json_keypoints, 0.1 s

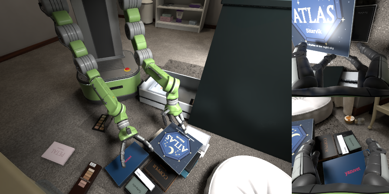R 730 50 128, 83 20 -51, 24 -97 0, 126, tips 18 -74 147, 18 74 147, -18 74 147, -18 -71 148. L 613 297 120, 30 5 -95, -85 -45 -29, 122, tips 19 49 146, 18 -89 139, -18 -19 147, -18 20 145. Camera 1030 16 783, -71 20 -67, 29 96 -2
{"right": {"points": [630.4, 25.7, 189.6, 713.1, 120.8, 127.6, 747.7, -21.2, 128.2], "thumb": [18.4, -74.1, 146.6], "index": [18.4, 73.8, 146.7], "middle": [-18.4, 73.7, 146.7], "ring": [-18.4, -70.5, 148.0]}, "left": {"points": [576.9, 290.5, 233.9, 553.0, 265.2, 98.9, 673.3, 328.7, 140.6], "thumb": [18.7, 49.1, 146.4], "index": [18.4, -89.1, 139.0], "middle": [-18.4, -18.8, 147.1], "ring": [-18.4, 20.0, 145.2]}}

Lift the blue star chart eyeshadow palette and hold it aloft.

{"right": {"points": [628.8, 30.8, 191.3, 711.5, 126.2, 129.8, 746.3, -15.7, 129.7], "thumb": [18.4, -73.8, 146.7], "index": [18.4, 73.6, 146.7], "middle": [-18.4, 73.6, 146.7], "ring": [-18.4, -97.6, 132.2]}, "left": {"points": [565.9, 279.8, 231.6, 556.3, 260.0, 93.9, 671.6, 321.0, 150.5], "index": [18.4, -89.4, 138.8], "middle": [-18.4, -18.0, 147.0], "ring": [-18.4, 23.1, 146.5]}}
